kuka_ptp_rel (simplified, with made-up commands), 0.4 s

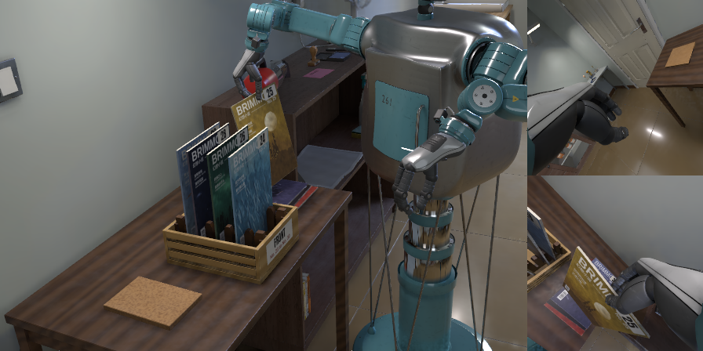R joints 125 78 -104 129 90 -102 104, 353 -344 333, -22 30 -93, 53 -76 -37, 0, tips 16 42 123, 21 58 123, 5 55 123. L joints 134 95 -123 131 61 -60 45, 436 382 313, 17 0 -99, -99 0 -17, 25, tips 15 -27 124, 22 -67 125, 4 -67 125. Torso joints 350. Base. Camera 1153 1123 842, -44 -80 -41, -86 51 -6

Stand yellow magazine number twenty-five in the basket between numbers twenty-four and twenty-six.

R: PTP_REL {A1 6.92, A2 -15.63, A3 0.04, A4 5.91, A5 4.75, A6 -5.73, A7 18.96}
L: PTP_REL {A1 0.08, A2 0.11, A3 0.12, A4 0.07, A5 0.13, A6 -0.13, A7 -0.11}
L: GRIP(24.6)
